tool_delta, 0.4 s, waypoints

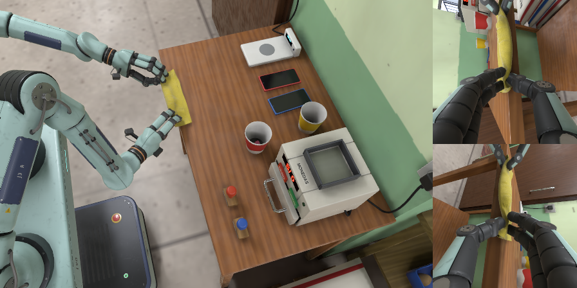R -142 1007 604, 51 26 82, 33 -94 10, 0, tips 0 -11 177, 15 14 178, -15 11 178. L -196 1007 784, 92 29 -25, -33 94 -10, 0, tips 0 14 177, 15 -6 179, -15 -9 179. Camera 1878, 1 89 45, 100 -1 0

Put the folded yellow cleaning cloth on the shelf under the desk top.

R501502500500500500499t500503500i500493500m500494499 L500498499t500488495i500510496m500509497
